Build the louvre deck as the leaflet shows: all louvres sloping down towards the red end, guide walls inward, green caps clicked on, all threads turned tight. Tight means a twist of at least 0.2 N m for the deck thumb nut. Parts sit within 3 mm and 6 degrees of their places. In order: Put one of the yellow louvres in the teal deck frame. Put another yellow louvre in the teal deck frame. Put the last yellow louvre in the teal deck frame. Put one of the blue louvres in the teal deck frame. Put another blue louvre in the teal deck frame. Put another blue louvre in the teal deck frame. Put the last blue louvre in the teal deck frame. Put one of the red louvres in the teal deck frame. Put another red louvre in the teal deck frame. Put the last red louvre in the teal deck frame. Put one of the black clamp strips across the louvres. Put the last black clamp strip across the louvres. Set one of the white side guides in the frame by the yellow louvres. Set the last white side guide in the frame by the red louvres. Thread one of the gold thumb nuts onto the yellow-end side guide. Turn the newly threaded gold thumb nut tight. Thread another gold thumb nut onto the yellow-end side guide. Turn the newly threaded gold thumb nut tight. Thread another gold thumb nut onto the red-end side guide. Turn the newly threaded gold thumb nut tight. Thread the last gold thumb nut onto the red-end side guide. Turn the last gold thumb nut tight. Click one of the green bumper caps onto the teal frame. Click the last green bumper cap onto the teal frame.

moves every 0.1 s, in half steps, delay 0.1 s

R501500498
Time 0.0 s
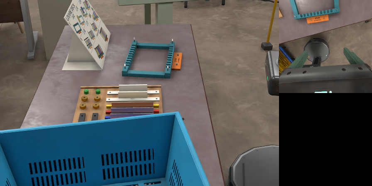C532 R578662708500600500518500598110e637562650

B505501503
B516503511
B531506521
B545508530
B553510535
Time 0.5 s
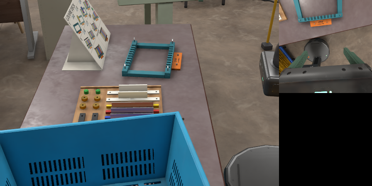C532 R567662704500600500514500599110e630562649

B556511537
B553511535
B545509530
B532507522
B517504512
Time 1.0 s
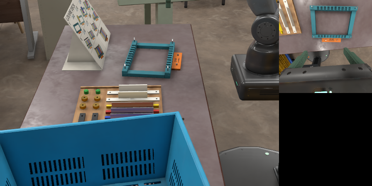C532 R530663688501600500502500600110e600562642

hold
hold
hold
hold
hold
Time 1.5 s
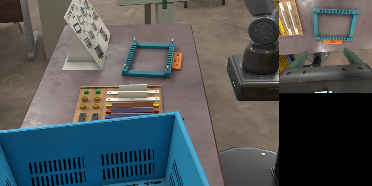C532 R527662686500600500501500600110e596562640

R501498498
hold
hold
R501502496500500500460
R493514475500500500460
R485530452500500500460
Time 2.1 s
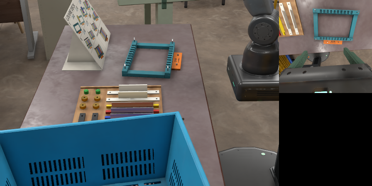C532 R527663686500600500501500600110e596562640

R479546427
R472554413500500500460
R470558406500500500460
R471560407499500502460
R471560407499500502479
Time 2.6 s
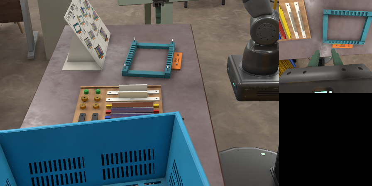C532 R520676665501600500501500600025e590564636

R471560407
R471560407
R471560407
R471558407
R471558407
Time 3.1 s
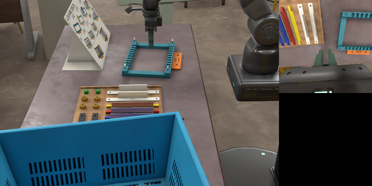C532 R512693640501600500501500600015e577568628

R471558407
R470560409
R472560410
R473560411
R475558415
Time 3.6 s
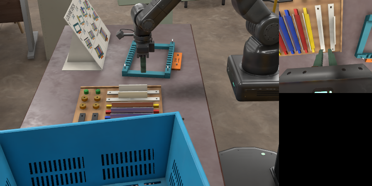C532 R504709616501600500501500600015e563577615

R477558423
R482558440
R486556458
R493550475
R498540489
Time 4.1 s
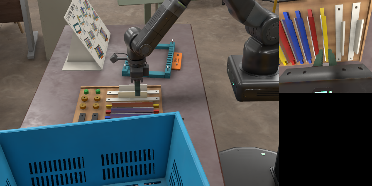C532 R498723600501600500501500600015e552589603

R500522497
hold
hold
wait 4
R503496502
hold
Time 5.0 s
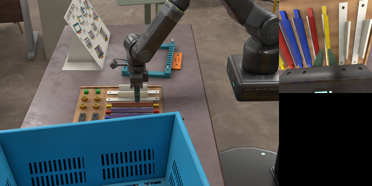C532 R498729599500600500501500600015e549593601

hold
hold
R502512501
R502524501
R499528502
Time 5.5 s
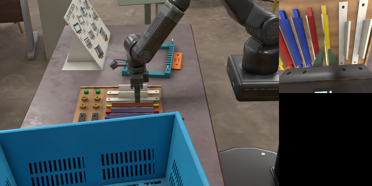C532 R498731599500600500501500600015e549593601

R502522501
R502512501
hold
hold
R502498501502500501485
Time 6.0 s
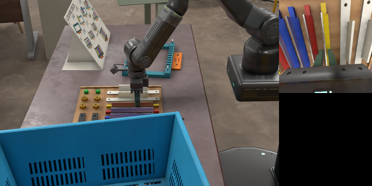C532 R498735599500600500501500600015e546597600

hold
hold
hold
hold
hold
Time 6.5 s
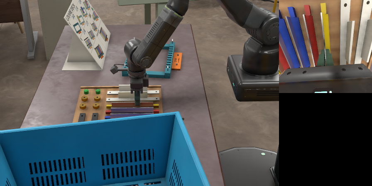C532 R498735599500600501501499600002e546597599

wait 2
R502474501
R502448504
R505428514
R509422529499502502500
R511434555499504502500
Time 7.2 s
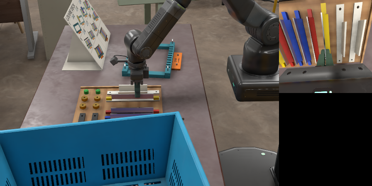C532 R498726600500600501501499600002e551591602

R515452581499506502500
R518476597500506500500
R520490604502504501500
R524498607502504501500
R524498607500504503500
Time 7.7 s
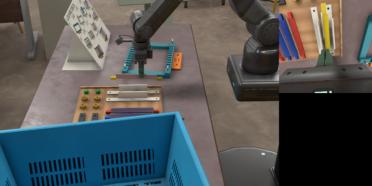C532 R503715623498600500505500600002e557582615

R522498608502506501500
R522498608502506501500
R522498605502504501500
R522498605502504501500
R521500600502506501500
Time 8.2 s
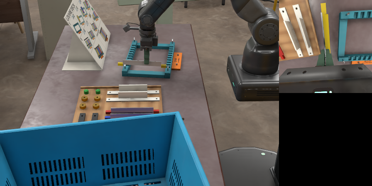C532 R508715652497600500509500600002e558580631

R520504594
R518510580502504501500
R514518565
R510526547
R508532533
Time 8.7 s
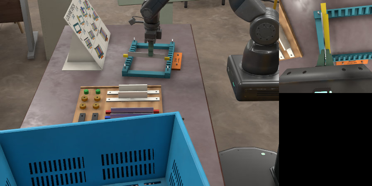C532 R513718674496600501513500599002e558582645

R506536519
R502534507
R503522500
hold
hold
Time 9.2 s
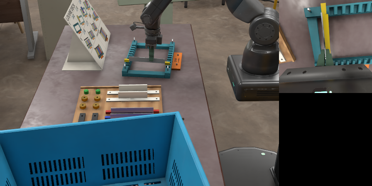C532 R513726677496600501513500599002e553587649

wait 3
R501498498
hold
hold
R501508498
R500518497
R500518497
R501510498
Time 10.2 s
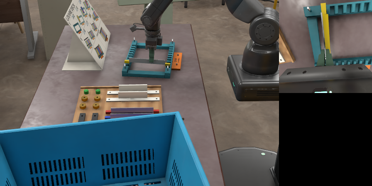C532 R513728677497600501513500599002e551588649

R506508499
R507508498
R504510498500500497500
R500512500498500493500
hold
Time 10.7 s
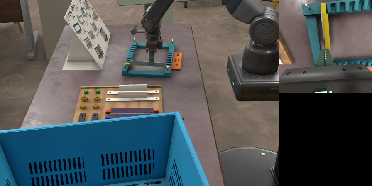C532 R514731677497600501513499599002e549590650

R500502500500500497500
hold
hold
R501500498500500500512
hold
hold
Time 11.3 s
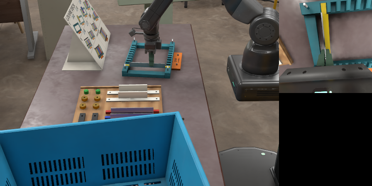C532 R513732677500600500513500599002e548592650

hold
R501494498
R502472494
R501450486
R496444458
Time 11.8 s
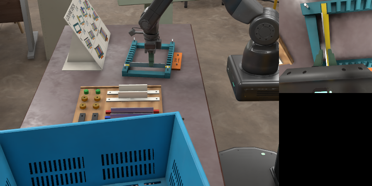C532 R513731676500600500513500599014e549590650

R493452428500498500500
R491470404500496500500
R489486393500496500500
R489496390500496500500
R489500390
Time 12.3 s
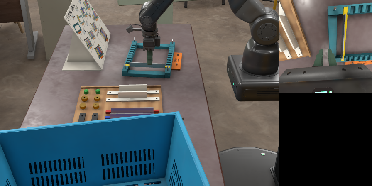C532 R511721657500600500511500599014e555583636

R489500390499498502500
R489498390499496502500
R489498390
R489498390498496499500
R488500392498496499500
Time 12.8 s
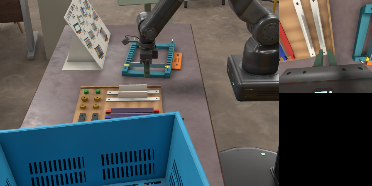C532 R507721628499600501508499600014e555583618

R488500392
R489498390499498502500
R489498390499496502500
R488498392
R488498392498496499500
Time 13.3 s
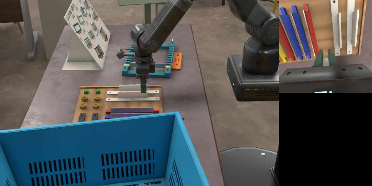C532 R504721598500600501505499600014e557586602

R488498392
R488500392499496502500
R489500393
R490500399497496500500
R491504411
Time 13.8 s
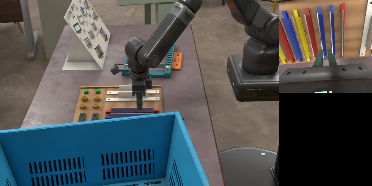C532 R500721569499600501502499600014e558591587

R491510424
R495518439500498500500
R497526456
R499532474
R498530489
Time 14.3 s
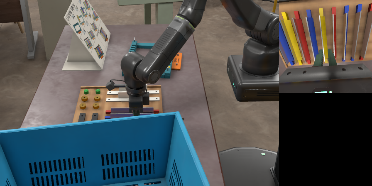C532 R498725550500600500500500600014e557599576

R500518497
hold
R502498501
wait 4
R502498504
hold
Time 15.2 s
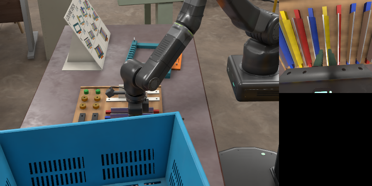C532 R497729548500600500500500600014e555603574

hold
hold
R503510502
R502520504
R502524504
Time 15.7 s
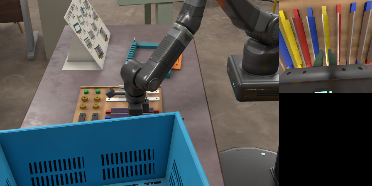C532 R498731549500600500500500600014e555603574

R502520501
R502512501
hold
hold
R502496501499500502486
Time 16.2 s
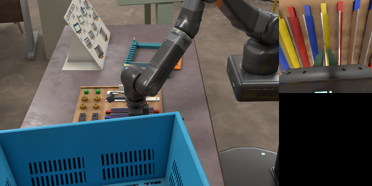C532 R498735549500600500500500600014e553606573

hold
R503498502500500500500
hold
hold
hold
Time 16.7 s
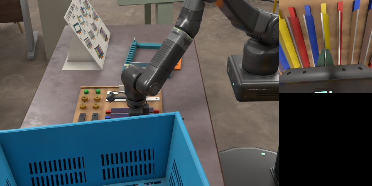C532 R498735549499600500500500600002e554605573

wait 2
R502472501
R502444504
R503422517500502500500
R506420536
R507434565499502502500
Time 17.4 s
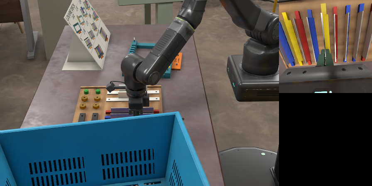C532 R498723551500600500501500600002e557599576

R511456590499504502500
R514478607
R515490612502504501500
R515498615
R516498613502502501500
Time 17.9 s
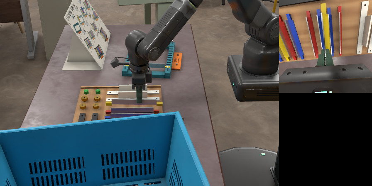C532 R501715576498600499504501600002e561587591

R515498615500502500500
R515498615500504500500
R515498615502504501500
R516498613502504501500
R516498613
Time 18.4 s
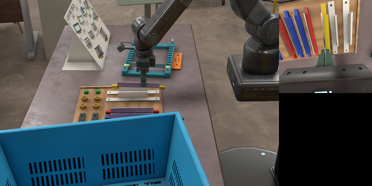C532 R505715606498600500507501600002e560582606

R515498615502502501500
R515500615502504501500
R516498613
R515498612502504501500
R513498614
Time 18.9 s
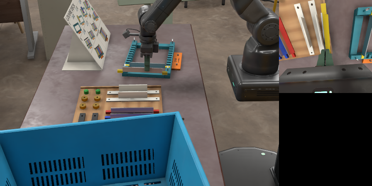C532 R508715634497600500509501600002e560579623

R515498615502502501500
R516498613502504501500
R515500608
R512502603502502501500
R511508590502502501500
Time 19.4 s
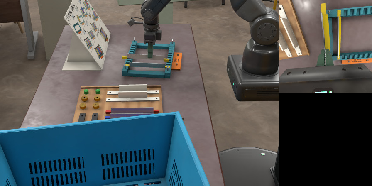C532 R512715666496600500512500599002e560580640

R510516574
R509526556502502501500
R506534539
R505538521
R502534507500500500500
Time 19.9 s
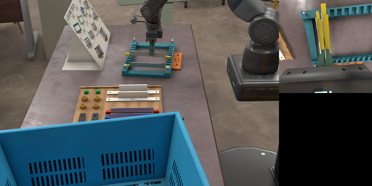C532 R514722683496600500514500599002e556584651

R503520500
R501506498
hold
R501498498
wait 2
R502498497
hold
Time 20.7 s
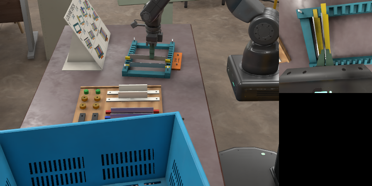C532 R514726683496600500514500599002e553588653

hold
R501498498
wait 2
R501508498
R501518498
R501518498
R504510498
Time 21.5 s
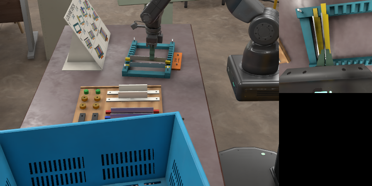C532 R514728683496600500514500599002e552589653

R504508498
R504508498
R501512498500500497500
R501512498500500493500
R500508500499500494500
